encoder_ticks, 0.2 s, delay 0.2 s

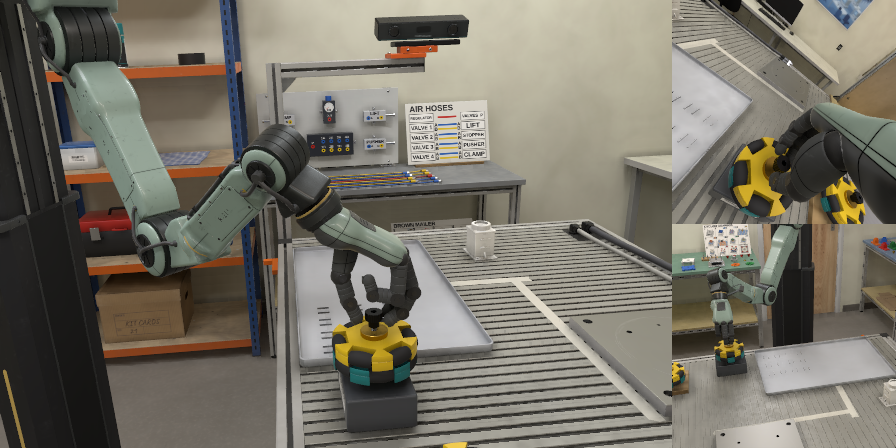R joints 35 29 98 26 -99 -36, 623 -262 156, 0 -1 -100, 98 20 -1, 27, tips 20 33 149, 30 79 150, 8 79 150, -13 48 79. Torso joints 731. Base. Camera 687 -980 517, -15 94 -30, 99 14 -4
2452,2379,3168,2346,916,1634,27,20,33,149,30,79,150,8,79,150,-13,48,79,731,0,0,2048

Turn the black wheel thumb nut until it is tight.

2478,2484,2977,2497,797,1294,27,19,33,148,30,79,150,8,80,150,-13,48,80,731,0,0,2048
